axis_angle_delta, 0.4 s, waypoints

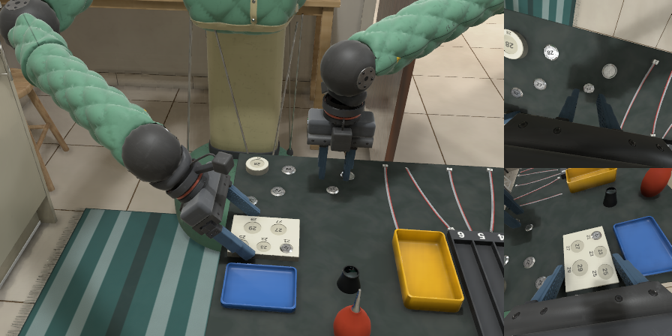R 947 124 20, 1 71 -71, 100 0 0, 88. L 806 269 44, 0 0 -100, 0 100 0, 33. Camera 1536 179 600, -79 -7 -61, -9 100 0

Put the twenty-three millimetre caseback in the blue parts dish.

right position: 0.0 0.0 0.1; rotation: -0.95 0.31 0.05 0.1; gripper: 10.3
left position: -0.1 0.0 -0.1; rotation: 0.20 0.98 -0.08 0.1
